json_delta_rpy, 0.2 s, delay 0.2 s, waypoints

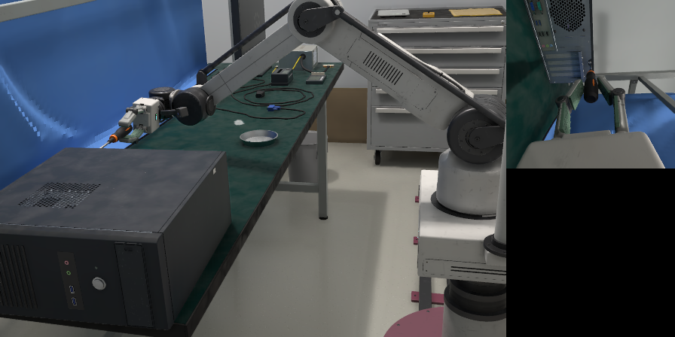R 831 131 150, -4 100 0, -12 0 99, 27. Camera 163 1339 563, 26 -89 -37, -96 -26 -6

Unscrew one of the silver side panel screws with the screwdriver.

{"arm": {"position": {"x": 1.0, "y": 0.1, "z": 2.3}, "rotation": {"roll": -2.9, "pitch": 58.5, "yaw": -1.5}, "grip": 0.00}}
